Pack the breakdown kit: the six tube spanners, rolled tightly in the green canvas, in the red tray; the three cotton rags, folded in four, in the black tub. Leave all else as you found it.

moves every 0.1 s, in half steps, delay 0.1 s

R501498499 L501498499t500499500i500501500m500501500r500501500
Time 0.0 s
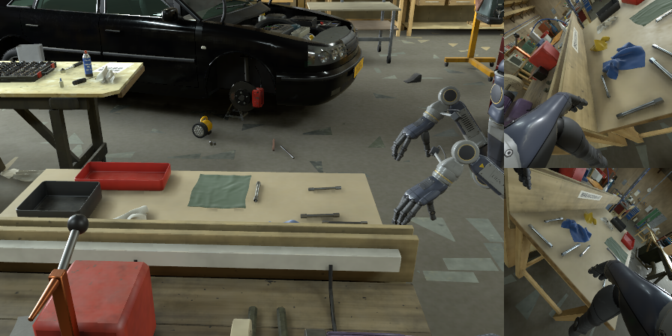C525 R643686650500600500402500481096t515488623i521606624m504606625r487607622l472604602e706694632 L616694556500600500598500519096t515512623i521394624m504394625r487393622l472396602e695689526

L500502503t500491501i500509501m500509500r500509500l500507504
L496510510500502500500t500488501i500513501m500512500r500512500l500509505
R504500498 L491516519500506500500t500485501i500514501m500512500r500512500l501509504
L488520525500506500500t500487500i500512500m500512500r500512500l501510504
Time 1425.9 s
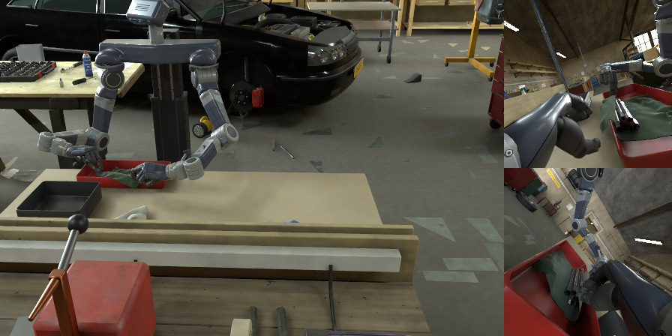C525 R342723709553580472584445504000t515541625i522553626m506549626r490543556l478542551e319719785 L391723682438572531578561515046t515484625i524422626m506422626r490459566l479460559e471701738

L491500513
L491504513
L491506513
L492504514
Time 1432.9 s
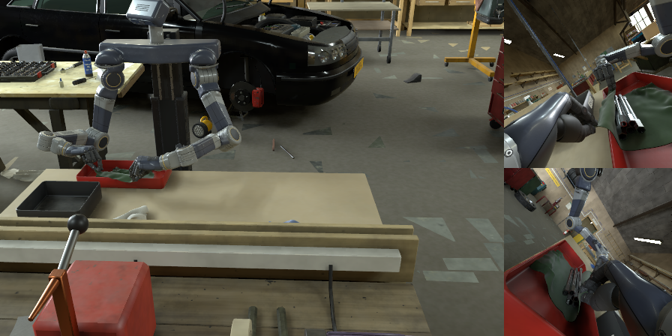C525 R342722708553580471584445503000t515541625i522553626m506549626r490543556l478542551e319719784 L385720685443582506582557502000t515459625i526452625m507449626r490457556l478458551e474705745

R500492497499500501500 L503484514483498498500
R500492497 L503484514484498499500e513504515
R500492497497502500500 L504486517484498499500
R498492496 L504488520487498499500
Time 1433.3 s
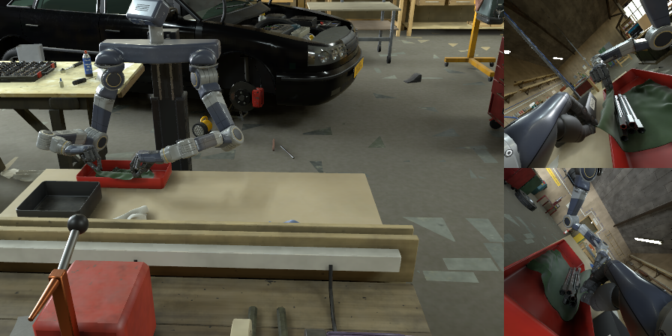C525 R341720707553580470584446503000t515541625i522553626m506549626r490543556l478542551e318718784 L386717688445583494583555497000t515459625i526452625m507449626r490457556l478458551e477706749

R498492496497502500500 L502488521489498500500
R498492496497502500500 L504490520487498499500
R500492497 L505492521487498499500
R500494497497500500500 L505494521489500500500
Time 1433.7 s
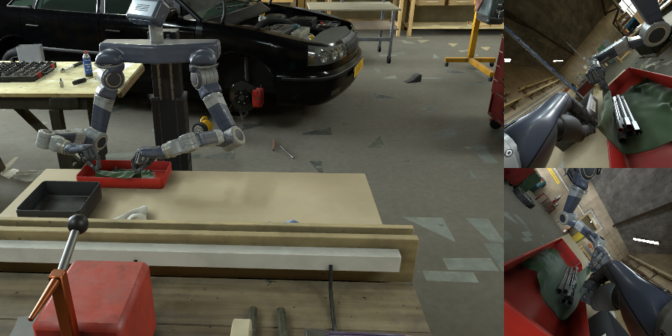C525 R341719706552579468584446503000t515541625i522553626m506549626r490543556l478542551e317718783 L387715692445582486584555493000t515459625i526452625m507449626r490457556l478458551e478709754

R499496499 L504496522489500500500
R500496500497500500500 L504498522489500500500
L504500522490500502500
R500500503497500500500 L504502522490500502500
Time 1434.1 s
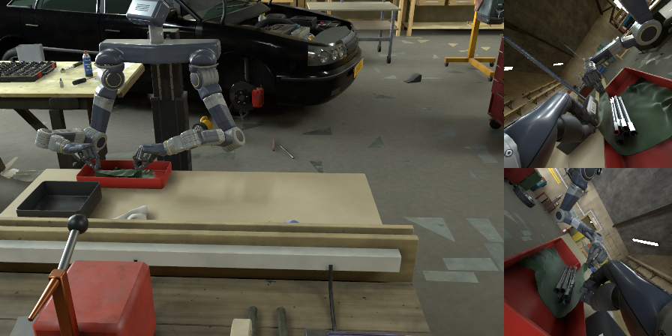C525 R341718705552579467584446504000t515541625i522553626m506549626r490543556l478542551e317718783 L387715696444580478583555488000t515458625i526452625m507449626r490457556l478458551e477712761

R500500503496502499500 L504504522492500500500
R499502504 L505504521492500500500
R500502506497500500500 L505504521493500502500
R500504508 L504508520494500500500e494510527
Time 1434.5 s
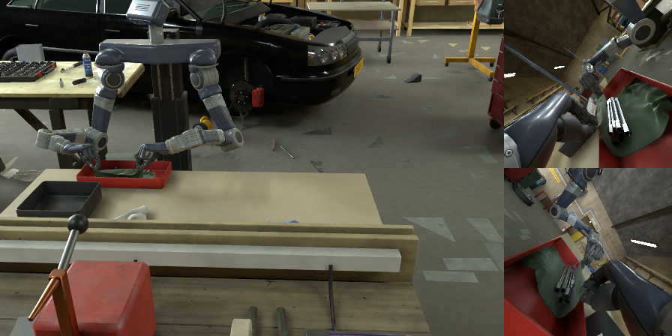C525 R341719706552577465584446505000t515541625i522553626m506549626r490543556l478542551e318719784 L388716700444578473583554486000t515458625i526452625m507449626r490457556l478458551e475716768

R500504508497500500500 L504508520494500500500e494510527
R500504508497500500500 L504508520496500502500e490510529
R502504510497500500500 L502510518496500502500e486512530
R502506510496502499500 L504512517496498499500e483512530
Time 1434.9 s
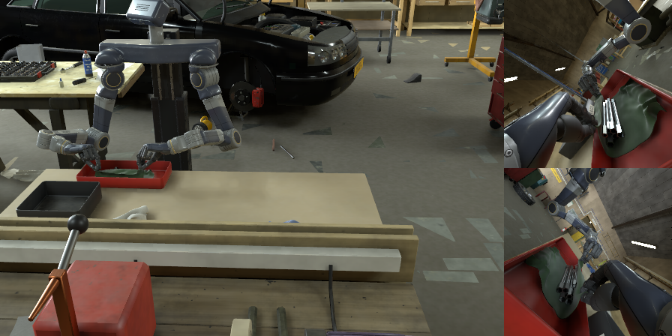C525 R341720707552577463584446506000t515541625i522553626m506549626r490543556l478542551e320719785 L388718703443577470582555484000t515458625i526452625m507449626r490457556l478458551e473718774

R502508510496502499500 L504512517496498499500e480512531
R502506510497502500500 L502512515497498500500e480510528
R500504508497502500500 L502510510497498500500
R500504506 L502506507
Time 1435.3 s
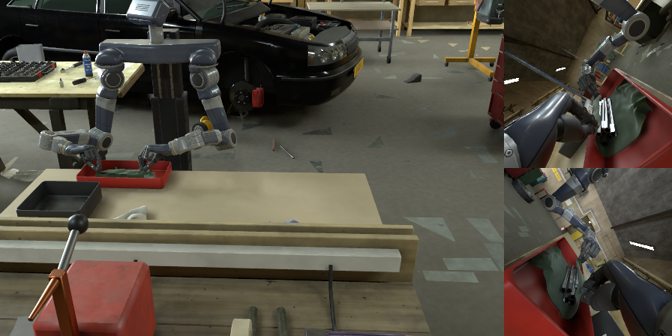C525 R341721709552575460584445506000t515541625i522553626m506549626r490543556l478542551e323720787 L389720706444576467583554484000t515458625i526452625m507449626r490457556l478458551e468721781

R500502503499500501500
hold
hold
R502500504 L502500504499500501500
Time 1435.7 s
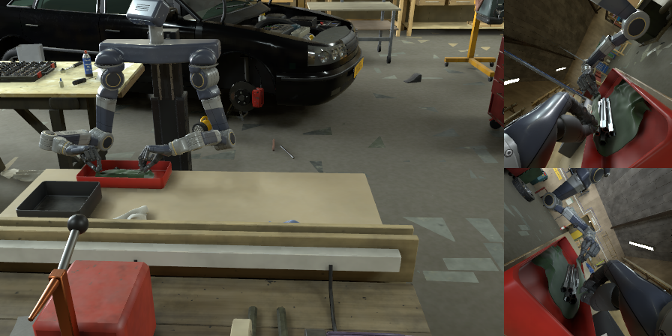C525 R341722709552576460584446506000t515541625i522553626m506549626r490543556l478542551e323721787 L389721706444576467583554484000t515458625i526452625m507449626r490457556l478458551e467721781

R500502506 L502502507
R500504506 L502504507
R502504507 L502504507
R502504507 L503506508
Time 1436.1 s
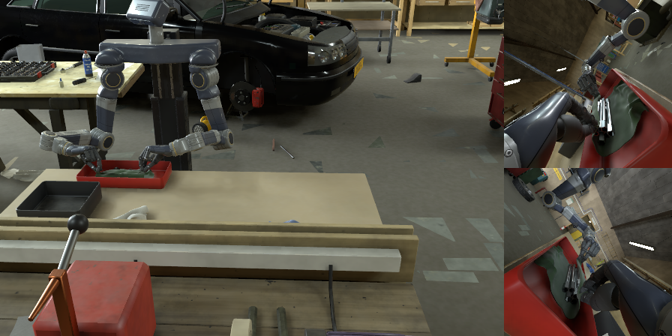C525 R341723710552576460584446506000t515541625i522553626m506549626r490543556l478542551e324721788 L389722707443575467582554484000t515458625i526452625m507449626r490457556l478458551e465722784

R499504507500498500500 L503506508
R499504507 L503506508
R500504506 L502504507
R500502506 L502502507
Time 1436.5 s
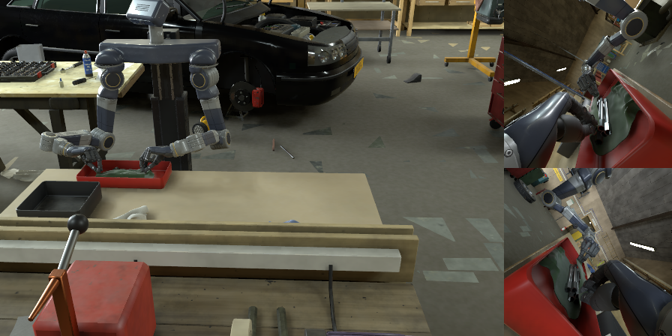C525 R341724711552576460584446507000t515541625i522553626m506549626r490543556l478542551e325721789 L389723708443575466582555484000t515458625i526452625m507449626r490457556l478458551e462722786

L503502506
R500500503
hold
hold
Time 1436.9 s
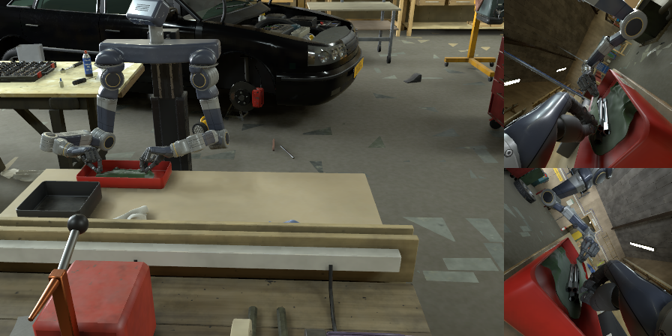C525 R340724711552576460584446507000t515541625i522553626m506549626r490543556l478542551e325721789 L389723709443575467582554483000t515458625i526452625m507449626r490457556l478458551e461723787

hold
hold
hold
hold
